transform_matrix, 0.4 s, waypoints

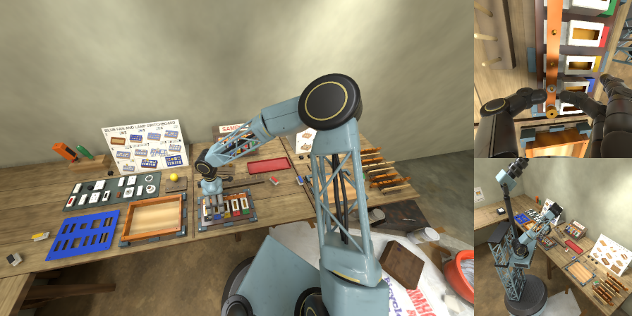R 218 546 65, -11 -11 -99, -69 -70 16, 20, tips 0 -22 158, 30 95 176, 0 21 160, -30 95 176. Base. Head 35 52. Camera 2 253 863, 50 35 -79, 58 -82 0
matrix: 0.711 -0.694 -0.112 0.218 -0.703 -0.702 -0.112 0.546 -0.001 0.159 -0.987 0.065; gripper: 0.020; thumb: 0.000 -0.022 0.158; index: 0.030 0.095 0.176; middle: 0.000 0.021 0.160; ring: -0.030 0.095 0.176
base: 0.000 0.000 0.000
head: 0.616 0.909

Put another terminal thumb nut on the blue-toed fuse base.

matrix: 0.711 -0.701 -0.065 0.217 -0.704 -0.708 -0.058 0.547 -0.005 0.087 -0.996 0.086; gripper: 0.019; index: 0.030 0.122 0.160; middle: 0.000 0.020 0.160; ring: -0.030 0.121 0.159
head: 0.613 0.909
